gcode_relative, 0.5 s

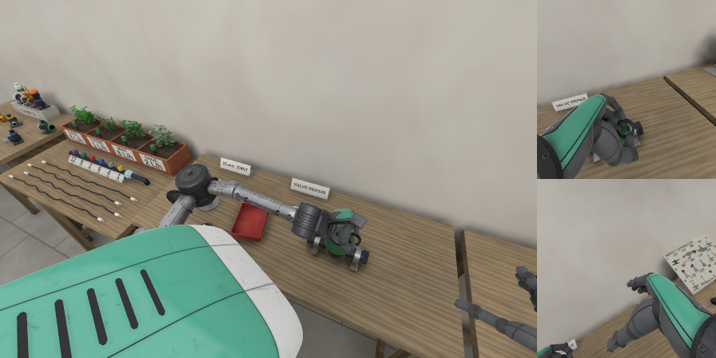R 441 -331 316, 61 70 -37, 79 -54 28, 96, tips 15 -12 123, 21 106 124, 4 106 125, -13 107 122, -28 104 102. L 505 -92 168, 11 -50 -86, -98 -20 -1, 19, tips 17 -23 107, 18 -69 108, 6 -44 65, -10 -42 58, -22 -41 52. Base. Camera 80 -144 748, 57 46 -68, 60 -80 -4

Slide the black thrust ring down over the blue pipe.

T2 G91 G1 X-10.3 Y113.3 Z32.6 A0.0 B0.0 C1.7 S4.4
